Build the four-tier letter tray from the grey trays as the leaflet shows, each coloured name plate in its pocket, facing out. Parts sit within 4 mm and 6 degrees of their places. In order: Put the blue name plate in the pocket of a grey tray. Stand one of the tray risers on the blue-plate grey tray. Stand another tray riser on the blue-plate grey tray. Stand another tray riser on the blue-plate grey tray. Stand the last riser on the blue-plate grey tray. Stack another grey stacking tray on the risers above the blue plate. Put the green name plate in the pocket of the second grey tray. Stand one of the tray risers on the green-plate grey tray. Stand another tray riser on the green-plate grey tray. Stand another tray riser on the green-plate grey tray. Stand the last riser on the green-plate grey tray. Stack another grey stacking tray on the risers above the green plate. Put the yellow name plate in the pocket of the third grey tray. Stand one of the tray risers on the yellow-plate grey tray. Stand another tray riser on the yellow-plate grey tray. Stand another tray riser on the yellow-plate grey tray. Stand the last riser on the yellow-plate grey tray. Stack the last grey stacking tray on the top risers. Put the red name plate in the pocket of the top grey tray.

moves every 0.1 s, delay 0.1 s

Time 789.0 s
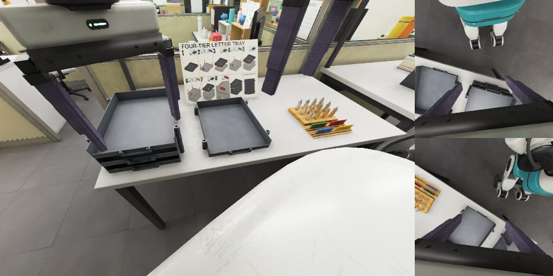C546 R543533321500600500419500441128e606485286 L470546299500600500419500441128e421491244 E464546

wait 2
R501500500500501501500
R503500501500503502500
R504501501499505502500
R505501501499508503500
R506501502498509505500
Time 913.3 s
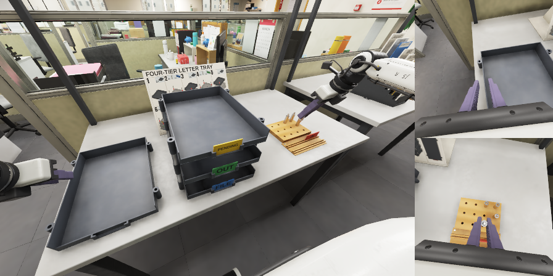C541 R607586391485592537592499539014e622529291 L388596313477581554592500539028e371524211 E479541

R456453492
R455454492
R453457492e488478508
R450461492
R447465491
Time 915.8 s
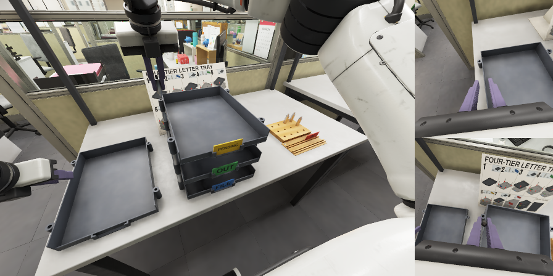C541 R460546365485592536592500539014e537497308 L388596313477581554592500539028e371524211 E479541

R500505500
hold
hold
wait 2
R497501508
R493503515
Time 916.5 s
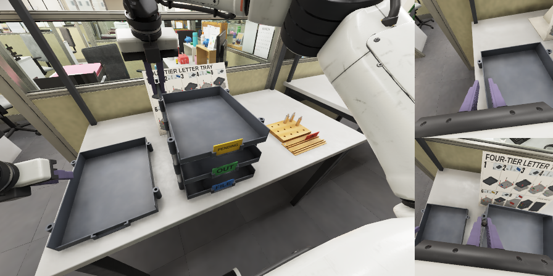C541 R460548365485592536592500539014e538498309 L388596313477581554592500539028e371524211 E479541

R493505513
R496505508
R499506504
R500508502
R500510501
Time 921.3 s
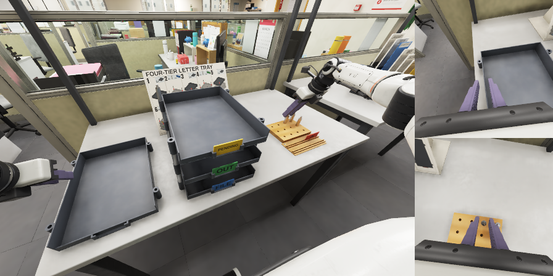C541 R603599408484592536592501539028e603532310 L388597313477581554592500539028e371524211 E479541

R500518500
R500510500
hold
hold
hold
hold
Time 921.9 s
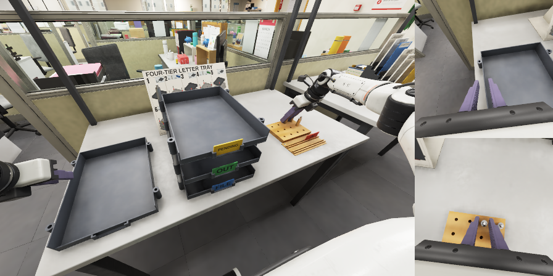C541 R603606408485592536592500539028e603536310 L388596313477581554592500539028e371524211 E479541

hold
R500500500500500500472
hold
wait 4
R499496500
R499489500
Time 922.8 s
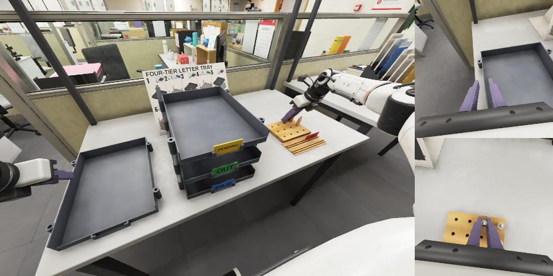C541 R604606408485592536592500539014e603536310 L388596313477581554592500539028e371524211 E479541

R495481496
R488475490
R479467483500499500500e521479480
R472459477
R468454474499499500500
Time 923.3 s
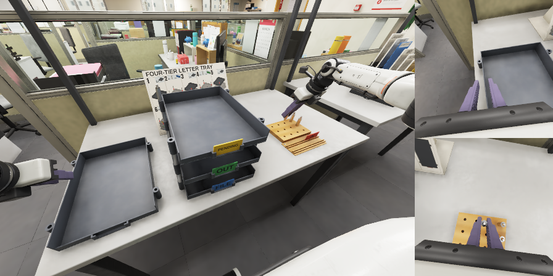C541 R598594404485592537592500540014e609529305 L388596313477581554592500539028e371524211 E479541

R467453474499498501500
R467453474
R466454473499499500500
R464456472499499500500
R461459470499498500500
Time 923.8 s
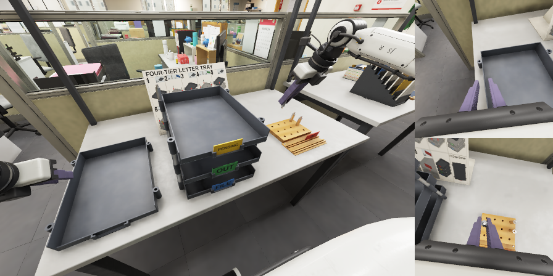C541 R580569390484592536591500541014e616522296 L388596313477581554592500539028e371524211 E479541

R459464468e497485498
R457469466499498501500e496485499
R454473465e494485500
R452478464499498500500e491484502
R451482462499498500500e489483504
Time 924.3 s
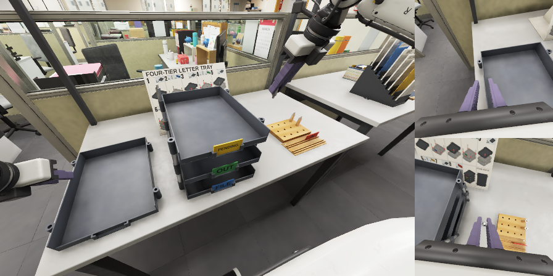C541 R557550372483592536590500543014e615515295 L388596313477581554592500539028e371524211 E479541

R451487461e487483505
R451491462499499501500e485482505
R450495461499498501500e482481506
R449497461e478480507
R449499461499498501500e474478507
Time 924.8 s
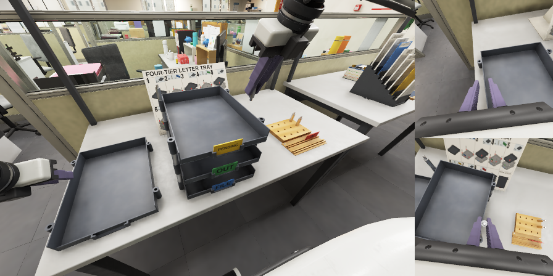C541 R531543351482592535589500546014e607505297 L388596313477581554592500539028e371524211 E479541

R450500461
R450500461
R450500461500498500500
R450500461e459475502
R452500462499498501500e458476498
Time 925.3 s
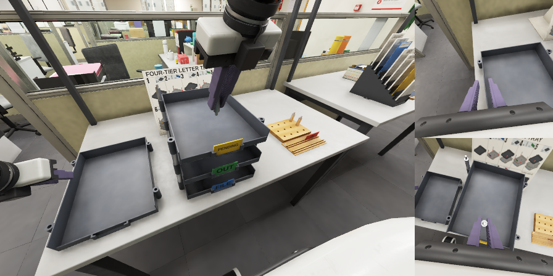C541 R503543329482592535588500548014e590492300 L388596313477581554592500539028e371523211 E479541

R456499466
R464502473
R475507481500499501500
R486511489
R495513496
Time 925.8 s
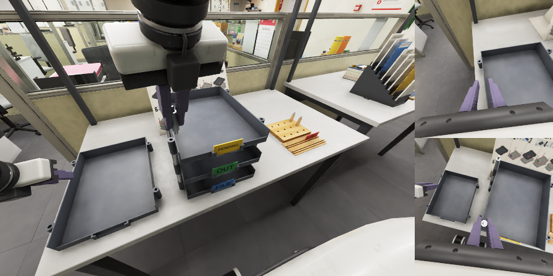C541 R482544312481592534587500549014e569482299 L388596313477581554592500539028e371524212 E479541

R499510499
hold
R500501500
hold
hold
hold
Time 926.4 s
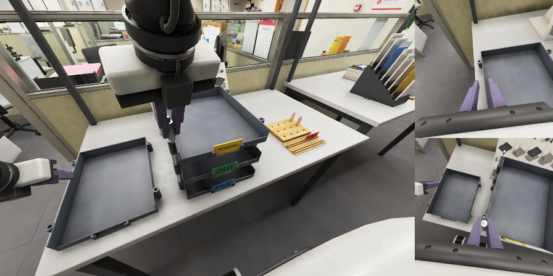C541 R480549311480592534587501549014e568483300 L388596313477581554592500539028e371524211 E479541

R498499506
R495499511
R494501511
R495502509
R496503506
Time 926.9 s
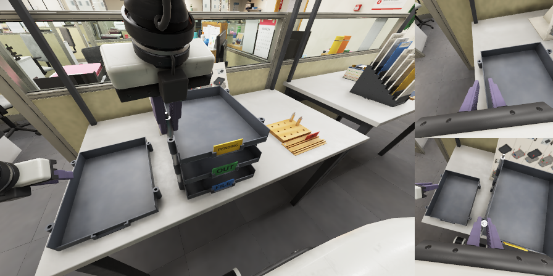C541 R478549315480592534587501549014e567484301 L388596313477581554592500539028e371524211 E479541

R498505504
R499507502
R500508501
R500509500
R500510500
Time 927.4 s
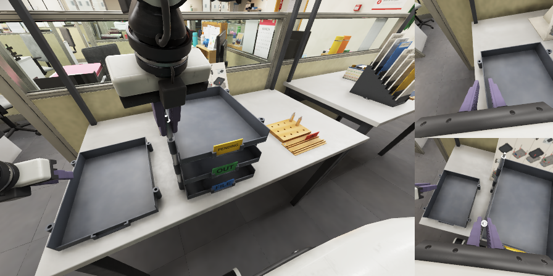C541 R477552316480592534587501549014e565485303 L388596313477581554592500539028e371524211 E479541

hold
R500502500
hold
hold
hold
R500500500500500500514
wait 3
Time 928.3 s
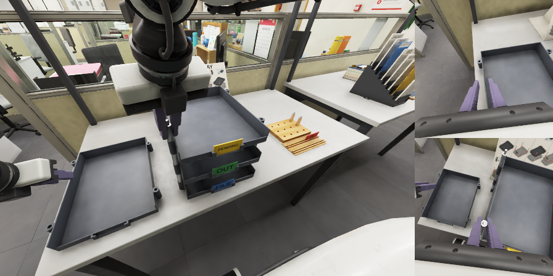C541 R477554316480592534587501550016e565486303 L388596313477581554592500539028e371524211 E479541

hold
hold
R502497496
R506491490
R509487485e508491491
R510487484e508491490
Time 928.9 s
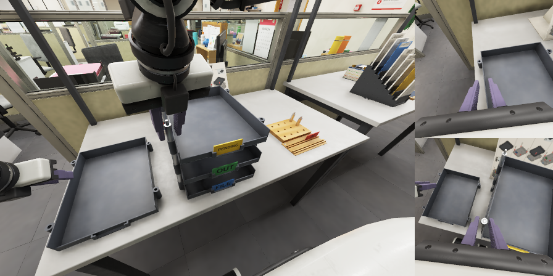C541 R479553314480592534587501549028e566485302 L388596313477581554592500539028e371524211 E479541

R511492489
R513498498
R523503509499501499500
R539504519
R550504524
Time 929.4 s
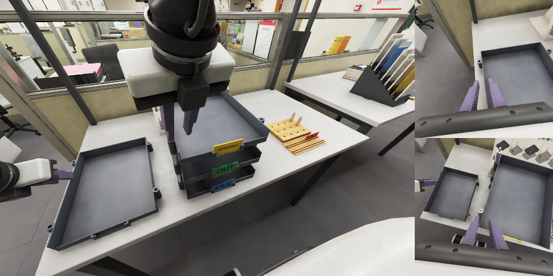C541 R487550312481592534587500549028e574484300 L388597313477581554592500539028e371524211 E479541

R556504527499501500500e555527495
R557504527499502499500e553529491
R558504527e549532488
R558503528499501499500e544534486
R558503528499501499500e539535484
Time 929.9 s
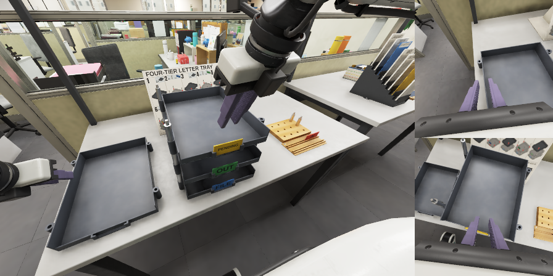C541 R517552326481592533588501548028e604500297 L388596313477581554592500539028e371524211 E479541

R557503529500502498500
R557503528
R558503528
R558503529499501499500
R558503529499502499500
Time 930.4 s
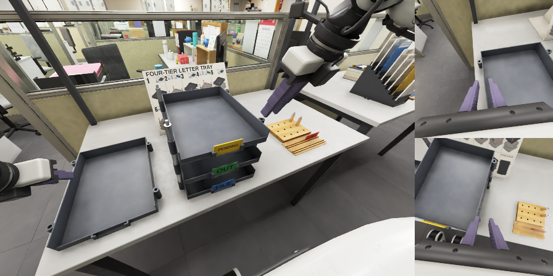C541 R548554341482593532589501546028e622520288 L388596313477581554592500539028e371524211 E479541

R558503529500502498500
R558504530500502498500
R557505531
R556506531500502498500
R556507532
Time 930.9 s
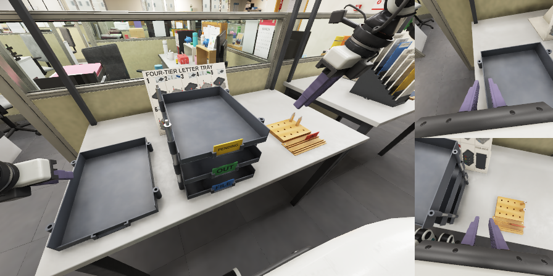C541 R580556357483594531590501544028e627530282 L388596313477581554592500539028e371524211 E479541

R555509533500501499500e497494503
R554511535500502499500
R551514537500502498500
R548520539500502498500
R538525539
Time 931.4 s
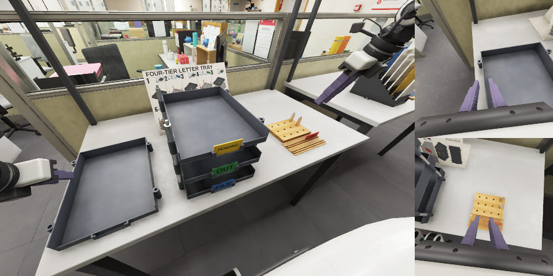C541 R610563375485595529591502542028e625527286 L388596313477581554592500539028e371524211 E479541

R525530538501502498500
R510537537500502498500
R496544537
R490547533501501498500
R490543526
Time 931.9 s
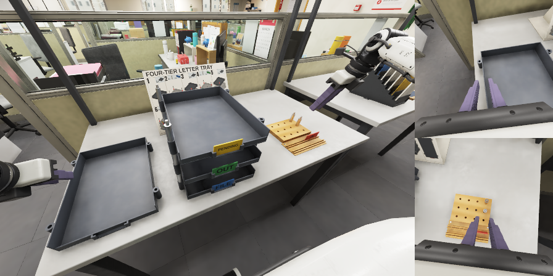C541 R620582394486595527592502540028e609526304 L388596313477581554592500539028e371524211 E479541

R492538519501501499500
R495534511
R498530505
R501521502
R500513501
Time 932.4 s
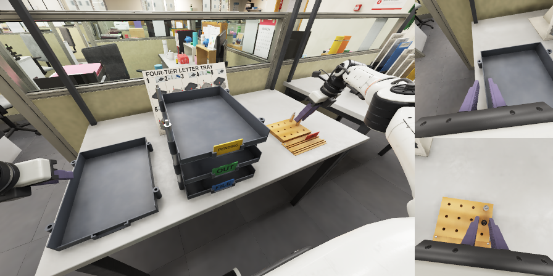C541 R617603402488595528592500539028e597537313 L388596313477581554592500539028e371524211 E479541

hold
hold
hold
R500500500
hold
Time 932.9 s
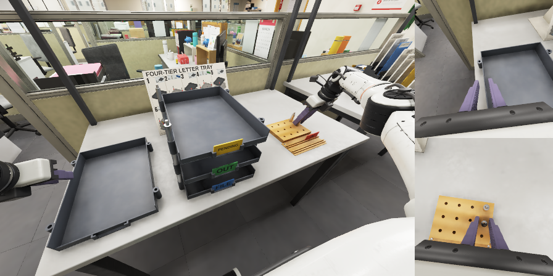C541 R617606402488595528592500539028e597538314 L388596313477581554592500539028e371524211 E479541

hold
R500500500500500500472
hold
hold
hold
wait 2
